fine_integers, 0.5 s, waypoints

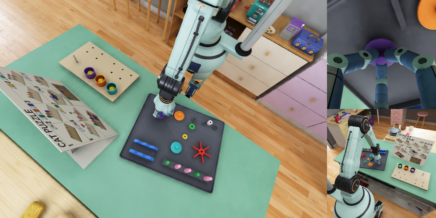R 417 59 33, 1 0 -100, 65 76 1, 10, tips 0 -13 145, 11 6 145, -11 6 145. Base. Camera 697 154 688, -41 -13 -90, -57 81 14
41668,5933,3323,10820,29442,93,1010,0,-1343,14548,1089,641,14527,-1138,648,14501,0,0,0

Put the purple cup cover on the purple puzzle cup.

41952,3136,6485,10820,29441,93,0,0,-331,14034,-186,-174,13699,128,-65,13752,-2,0,0
